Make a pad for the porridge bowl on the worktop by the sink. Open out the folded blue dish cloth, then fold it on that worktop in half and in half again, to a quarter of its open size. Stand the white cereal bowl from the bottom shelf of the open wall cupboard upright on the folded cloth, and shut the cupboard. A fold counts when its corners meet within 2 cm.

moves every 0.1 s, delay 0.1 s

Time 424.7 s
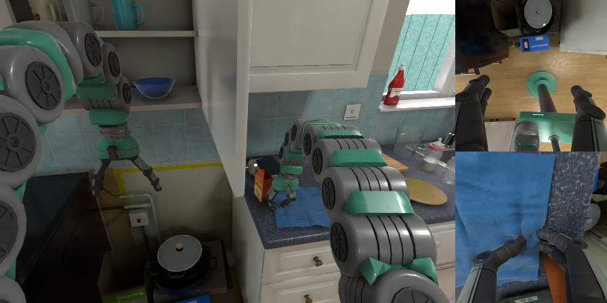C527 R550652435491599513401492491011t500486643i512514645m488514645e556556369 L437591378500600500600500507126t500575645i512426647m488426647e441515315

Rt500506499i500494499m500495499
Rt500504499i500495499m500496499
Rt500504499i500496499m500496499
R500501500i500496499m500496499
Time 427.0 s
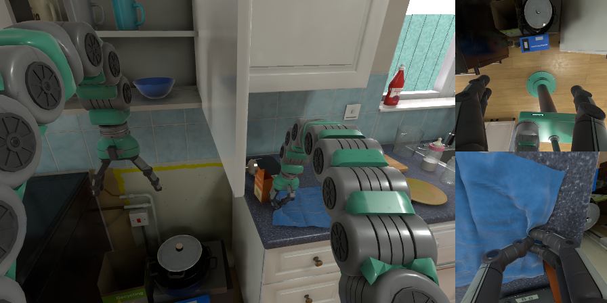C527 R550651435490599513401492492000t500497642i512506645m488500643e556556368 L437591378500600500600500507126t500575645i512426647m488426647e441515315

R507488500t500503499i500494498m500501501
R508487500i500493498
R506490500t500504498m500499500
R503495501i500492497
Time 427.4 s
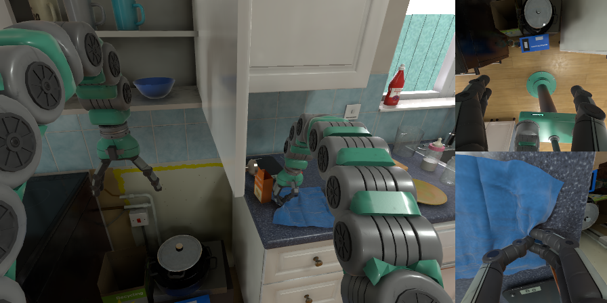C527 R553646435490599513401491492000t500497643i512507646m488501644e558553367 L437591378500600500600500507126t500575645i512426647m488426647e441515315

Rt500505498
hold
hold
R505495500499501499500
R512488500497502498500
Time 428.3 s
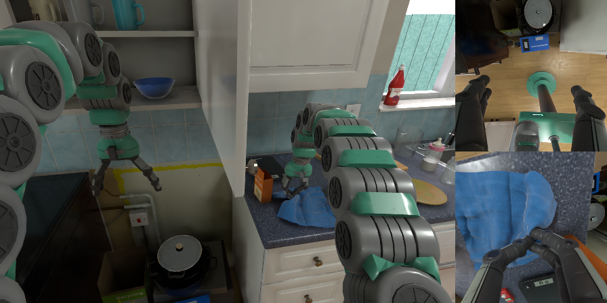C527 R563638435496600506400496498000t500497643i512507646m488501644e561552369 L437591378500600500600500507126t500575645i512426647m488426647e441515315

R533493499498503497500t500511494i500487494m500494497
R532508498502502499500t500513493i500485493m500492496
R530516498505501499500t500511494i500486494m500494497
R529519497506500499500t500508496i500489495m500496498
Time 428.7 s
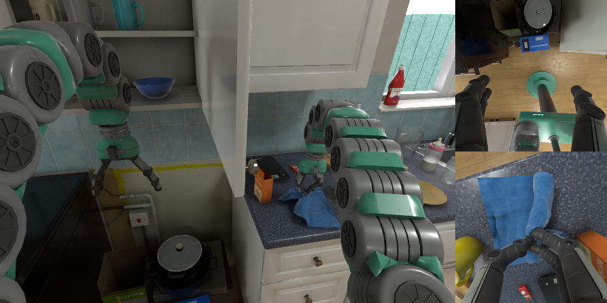C527 R576637434499600506400499502000t500497643i512507646m488500644e567553370 L437591378500600500600500507126t500575645i512426647m488426647e441515315

R527518498506500499500t500511494i500487494m500495497
R525518498505500500500t500513493i500485493m500493496
R521516498504500500500t500515491i500484492m500491495
R517514499t500513493i500485493m500493497
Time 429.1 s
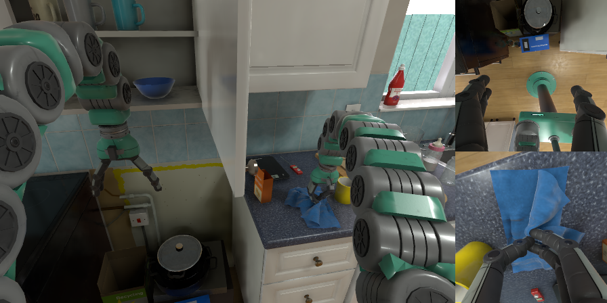C527 R587644434500599513400500502000t500497643i512507646m488500643e574553367 L437591378500600500600500507126t500575645i512426647m488426647e441515315

R510511499t500507497i500490496m500497499
Rt500504498i500492497m500499500
Rt500505498
R500499500i500491496m500497499
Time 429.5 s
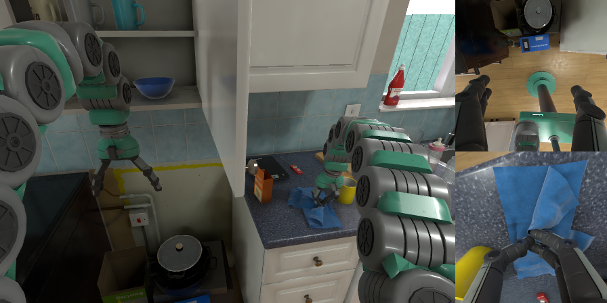C527 R591648433500599514400500502000t500497643i512507647m488501644e578555366 L437591378500600500600500507126t500575645i512426647m488426647e441515315

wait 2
R501501500t500502499i500494497m500500499
R502502500t500492501i500503499m500509501
R502503500t500482502i500513500m500519502
R502503500t500480503i500516500m500520503
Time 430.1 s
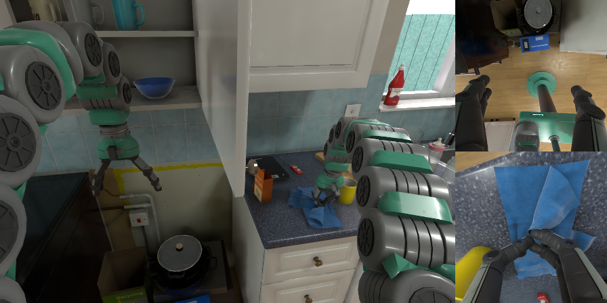C527 R591648433500599514400500502000t500494643i512508646m488505644e578555366 L437591378500600500600500507126t500575645i512426647m488426647e441515315

R502503500t500485501
R503503500t500493500
R505502500m500503500
R508501499
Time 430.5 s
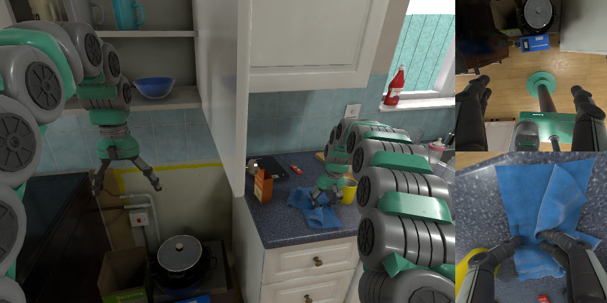C527 R592650433500599514400500502029t500476645i512523647m488522647e579556367 L437591378500600500600500507126t500575645i512426647m488426647e441515315

R510500499
R511500500
R511500500
R511500499
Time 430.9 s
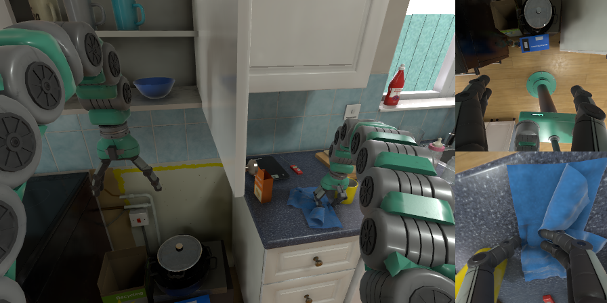C527 R596650433500599514400500502030t500476645i512523647m488523647e581557367 L437591378500600500600500507126t500575645i512426647m488426647e441515315

R511500499
R511500500i500499500m500499500
R508494499t500501500i500498500m500498500
R502485497t500505499i500496499m500496499
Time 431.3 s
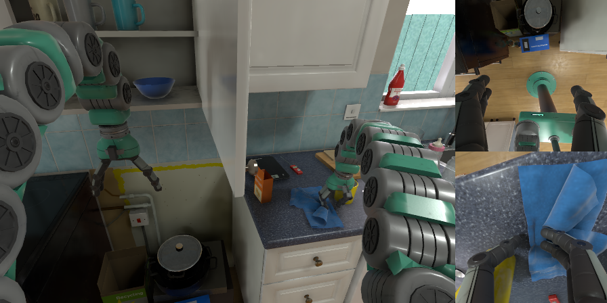C527 R601650433500599514400500502030t500476645i512523647m488522647e585557367 L437591378500600500600500507126t500575645i512426647m488426647e441515315

R495475496500498500500t500501500i500499500m500499500
R488469496499496500500m500501500
R478473498497492499500
R467484502495487499500
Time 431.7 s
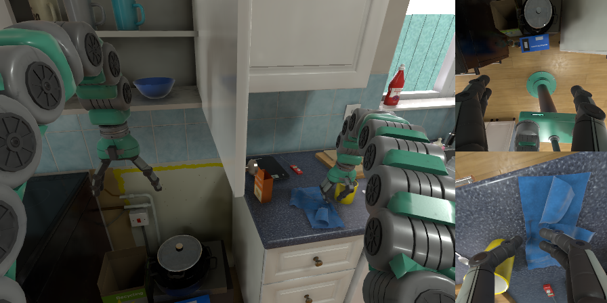C527 R598639431500599513400500498026t500477645i512521647m488521646e583552364 L437591378500600500600500507126t500575645i512426647m488426647e441515315

R461493505494484499500
R460496505494483499500
R461496505495483499500
R464495505495485499500
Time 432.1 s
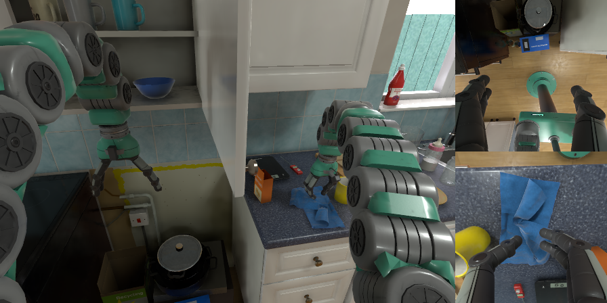C527 R582636433500600506403501475027t500477645i512521647m488522646e573552368 L437591378500600500600500507126t500575645i512426647m488426647e441515315

R470496504496488500500
R477499502496491500500
R487499502498494500500
hold
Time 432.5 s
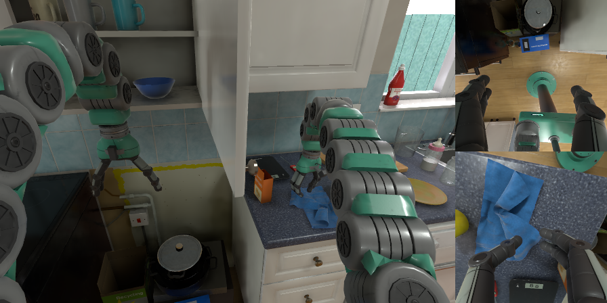C527 R571634434500600500408500460027t500477645i512521647m488522646e565554372 L437591378500600500600500507126t500575645i512426647m488426647e441515315

hold
R500502500
R496507503t500501500i500498500m500499500
R492514507499499501500t500505499i500496499m500496499
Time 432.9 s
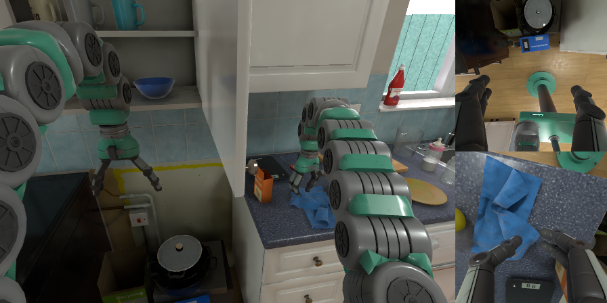C527 R570635434500600500409500459027t500477645i512521647m488522646e564554372 L437591378500600500600500507126t500575645i512426647m488426647e441515315

R489521510499498501500t500501500i500499500m500499500
R489524511500498502500i500501500
R491522508500498501500t500498501
R495519505500499501500
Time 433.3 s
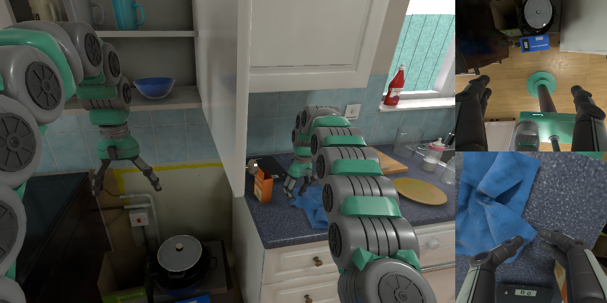C527 R566643438498600499410498457024t500479645i512520646m488520646e563560377 L437591378500600500600500507126t500575645i512426647m488426647e441515315

R497516502
R499515501
R500514500
R500513500t500503500i500498500m500498500
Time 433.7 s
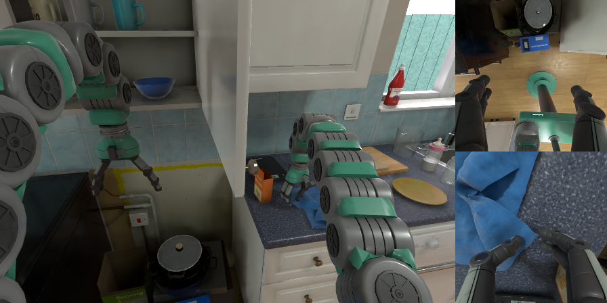C527 R565650439498600499410497456026t500478646i512521646m488520646e562564379 L437591378500600500600500507126t500575645i512426647m488426647e441515315

R500508500t500504499
Rt500502500
R500502500t500503500i500498500m500498500
Rt500506499i500495499m500495499
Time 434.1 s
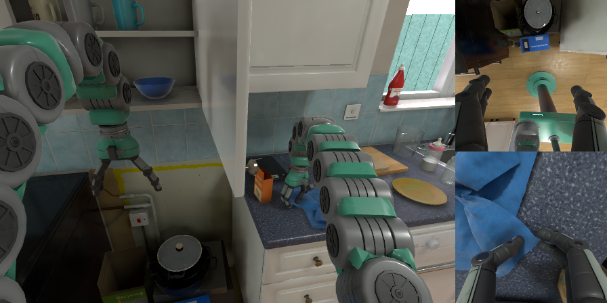C527 R565652439498600499410498456021t500481645i512519646m488518646e562566379 L437591378500600500600500507126t500575645i512426647m488426647e441515315

Rt500511496i500492497m500492497
Rt500511496i500491497m500491497
Rt500508497i500493498m500493498
Rt500505499i500495499m500495499
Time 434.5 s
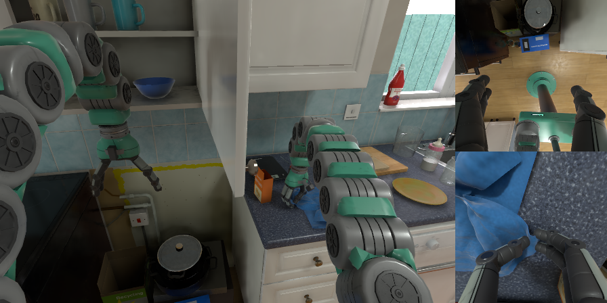C527 R565653439498600499410498456002t500492641i512511644m488510644e562566379 L437591378500600500600500507126t500575645i512426647m488426647e441515315

Rt500504499i500496499m500496499
Ri500496500m500497500
R500501500t500504499m500497499
Ri500496499m500496499
R500501500t500505499i500496499
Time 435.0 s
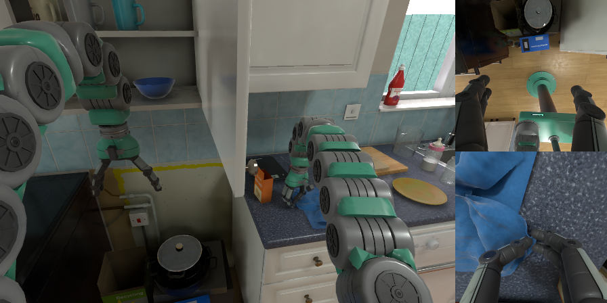C527 R565653439498600499410497456000t500494642i512508644m488507644e562566379 L437591378500600500600500507126t500575645i512426647m488426647e441515315

Ri500495498m500496499
hold
Rt500505498m500495499
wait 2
R500502500t500511495i500490496m500491496
Rt500513493i500488495m500489495
Rt500513493m500489495
Ri500488495m500489495
R501500500t500513493
R501498500
R502496501i500488495
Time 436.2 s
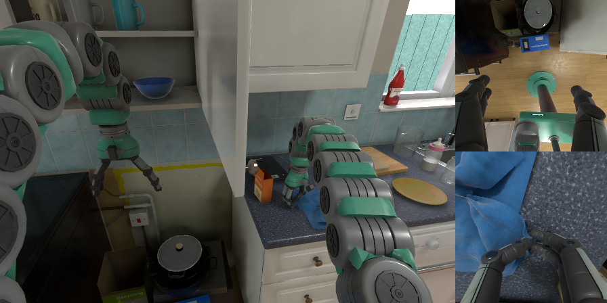C527 R565653439498600499410497456000t500496642i512507645m488505644e562566379 L437591378500600500600500507126t500575645i512426647m488426647e441515315

R502493502
R504491502m500489495
R505490502i500488494
R507489502e509501501
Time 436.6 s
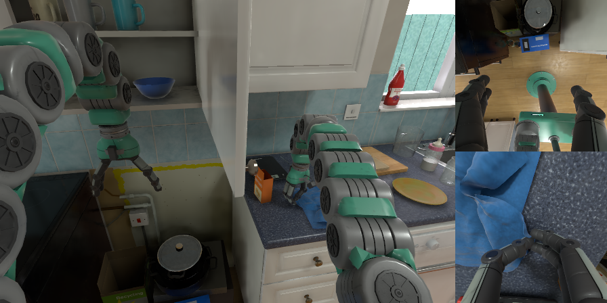C527 R566650440498600499410498456000t500496642i512507645m488505644e563565379 L437591378500600500600500507126t500575645i512426647m488426647e441515315

R506488503e509501501
R505491502e506501501
R500496501e501500501 L500500500
Re500500501
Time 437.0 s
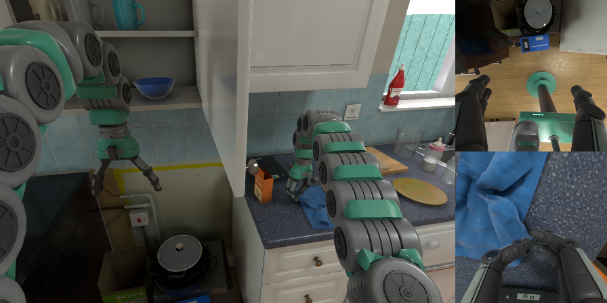C527 R568645441498600499410498456000t500496642i512507645m488505644e566565379 L437591378500600500600500507126t500575645i512426647m488426647e441515315

L500500500
hold
hold
R508496507502497499500 L500500500
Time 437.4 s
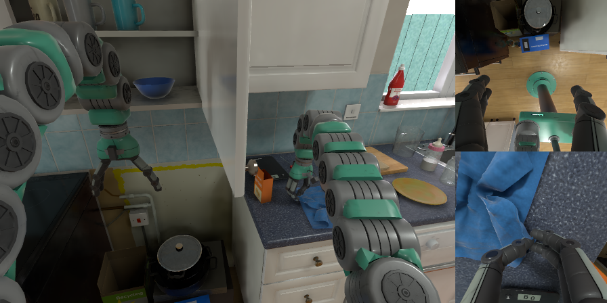C527 R568646441498600499410497456000t500496642i512507645m488505644e566565379 L437591378500600500600500507126t500575645i512426647m488426647e441515315

R516491514504495499500
R524488520505493498500
R527488523506493497500
R528491524507493497500
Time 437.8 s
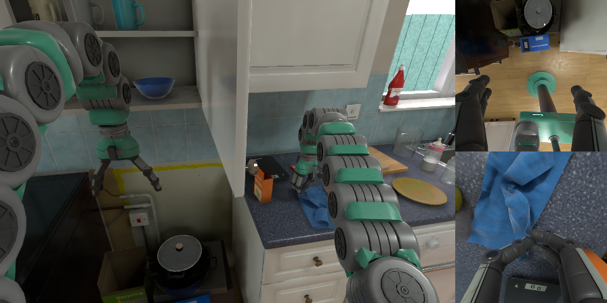C527 R575642447500600504414502449000t500496642i512507645m488505644e569567381 L437591378500600500600500507126t500575645i512426647m488426647e441515315

R529495524508495498500
R528504522508497498500
R527509521507499498500
R524512518507500498500t500513493
